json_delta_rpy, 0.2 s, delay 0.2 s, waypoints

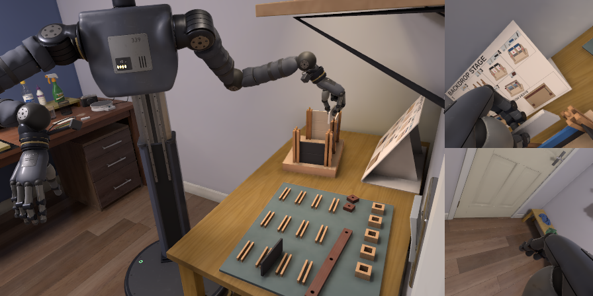R 483 -207 253, 0 0 -100, 100 0 0, 96, tips 15 -12 123, 21 106 124, 4 106 125, -13 107 122, -28 104 102. L 70 713 247, -12 7 -99, -54 -84 1, 2, tips 15 -36 124, 24 -53 126, 6 -54 125, -10 -41 59, -22 -41 54. Base. Camera 1176 178 664, -90 7 -42, 12 99 -9

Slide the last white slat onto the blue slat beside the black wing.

{"right": {"position": {"x": 0.6, "y": -0.3, "z": -0.3}}, "left": {"position": {"x": 0.5, "y": -0.3, "z": -7.2}, "rotation": {"roll": 0.4, "pitch": 0.3, "yaw": -0.4}, "grip": 0.00, "thumb": {"thumb_x": 1.2, "thumb_y": -7.2, "thumb_z": -1.5}, "index": {"index_x": -1.0, "index_y": 2.8, "index_z": -1.1}, "middle": {"middle_x": -0.4, "middle_y": 3.5, "middle_z": -2.0}, "ring": {"ring_x": -0.2, "ring_y": -0.2, "ring_z": -0.1}, "little": {"little_x": 0.3, "little_y": 0.1, "little_z": -0.2}}, "base": {"forward": 0.1, "left": 0.0, "turn_left": 0.0}}
